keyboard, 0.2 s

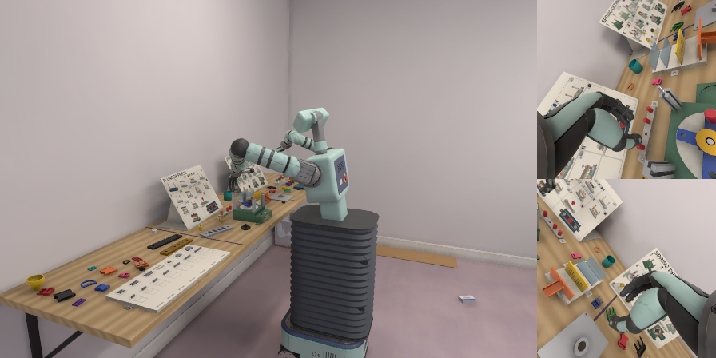R 55 436 2379, 0 100 0, -97 0 23, 35, tips 12 15 104, 20 63 105, 5 63 105. L -193 533 2029, -1 100 -2, 52 -1 -86, 24, tips 12 -21 105, 20 -58 105, 6 -58 105. Base. Camera 687, 0 22 97, 100 -1 0

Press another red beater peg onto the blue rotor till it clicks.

R> x1 L> a22 f9 s4 e7
